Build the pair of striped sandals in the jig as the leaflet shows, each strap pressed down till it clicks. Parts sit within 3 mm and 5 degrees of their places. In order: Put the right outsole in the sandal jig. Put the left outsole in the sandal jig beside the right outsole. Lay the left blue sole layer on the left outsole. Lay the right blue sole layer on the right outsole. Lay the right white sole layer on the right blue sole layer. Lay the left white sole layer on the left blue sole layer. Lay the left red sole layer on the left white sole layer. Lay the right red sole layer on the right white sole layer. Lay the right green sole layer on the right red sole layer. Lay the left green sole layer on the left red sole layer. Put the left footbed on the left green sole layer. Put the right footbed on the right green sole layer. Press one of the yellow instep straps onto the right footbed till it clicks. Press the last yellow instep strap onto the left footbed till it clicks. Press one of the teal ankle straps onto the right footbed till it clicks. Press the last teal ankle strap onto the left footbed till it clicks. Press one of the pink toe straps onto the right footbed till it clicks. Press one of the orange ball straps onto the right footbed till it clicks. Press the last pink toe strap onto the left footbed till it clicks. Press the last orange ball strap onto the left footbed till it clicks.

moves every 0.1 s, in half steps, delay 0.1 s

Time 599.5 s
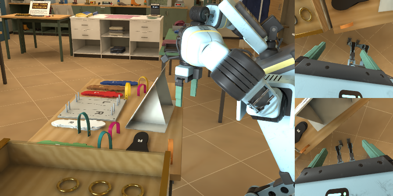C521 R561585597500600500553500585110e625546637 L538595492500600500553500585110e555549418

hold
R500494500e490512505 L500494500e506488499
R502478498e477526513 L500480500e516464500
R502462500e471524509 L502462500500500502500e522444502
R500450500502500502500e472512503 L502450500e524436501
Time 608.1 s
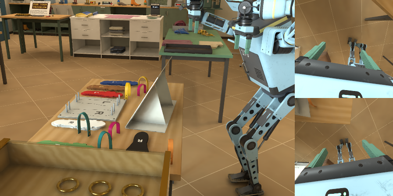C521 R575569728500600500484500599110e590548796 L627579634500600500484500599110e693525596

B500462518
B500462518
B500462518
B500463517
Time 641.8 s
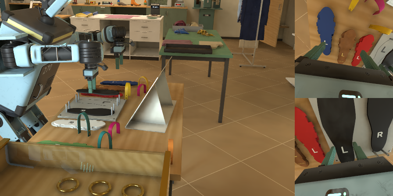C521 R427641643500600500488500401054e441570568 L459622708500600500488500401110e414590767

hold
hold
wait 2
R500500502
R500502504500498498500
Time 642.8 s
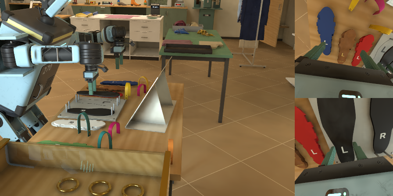C521 R427645644500600500489500401054e441571569 L459622708500600500488500401110e414590767

R500540500
R500540500
R500536500
R500530500e500512504
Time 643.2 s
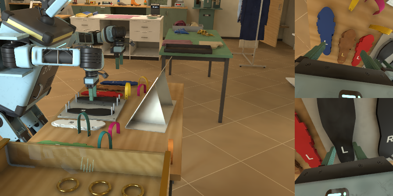C521 R427653644500600500489500401054e441577570 L459622708500600500488500401110e414590767

R502520500e500504502
R500510500
hold
hold
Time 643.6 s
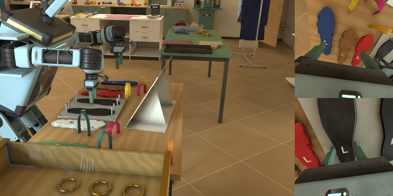C521 R427656644501600500489500401054e441578571 L459622708500600500488500401110e414589767

hold
hold
R500500500
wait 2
L500500500
hold
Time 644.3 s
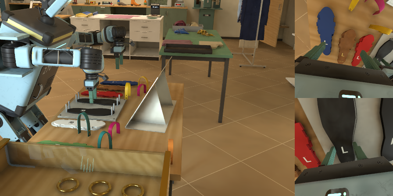C521 R427656644501600500489500401054e441578571 L459622708500600500488500401110e414590767

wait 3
R500500500500500500522 L505500508
L514500519500498500466
R500496498 L535502542502494500500
R501486494 L554506567502492500500
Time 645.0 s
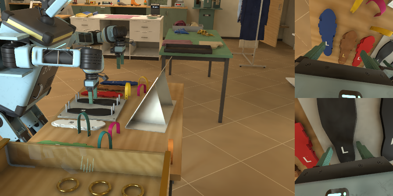C521 R427656644501600500488500401076e441578571 L462622711500600500489500401103e413589767

R504454477 L561526580500492502500
R503418453 L561550578500492500500
R507390417 L544574558502494500500
R508380388500500502500 L526588533502496500500
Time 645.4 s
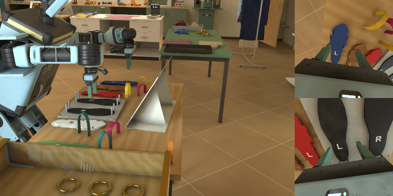C521 R428643636501600500489500401076e441572564 L475630727499600500495500400076e412589768

R510398372 L511570513
R511424364e438456358 L502546504
R511460364e429476365 L500520500
R512484366 L500506500
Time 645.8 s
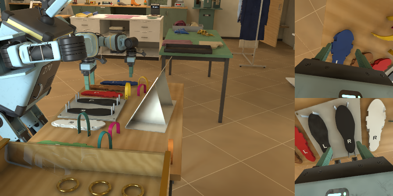C521 R431623608501600501488501401076e431559535 L477643730499600500496500400076e410593768

R512496366
R514500366500500500500
R513502364e389520401
R513502364e386518418
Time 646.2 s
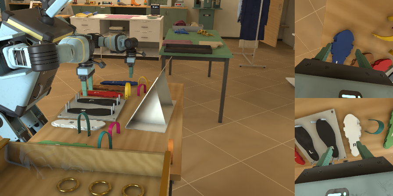C521 R434622579501600501488501401076e411561508 L477643730500600500496500400076e410593768

R513500364e388522434
R514500368e396524449
R513502382500502500500e414520465
R511502398
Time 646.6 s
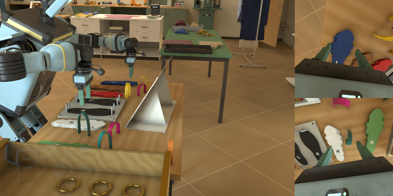C521 R436622550501600501488501401076e387566493 L477643730500600500496500400076e410593768

R507502433
R504500465
R503500488
hold
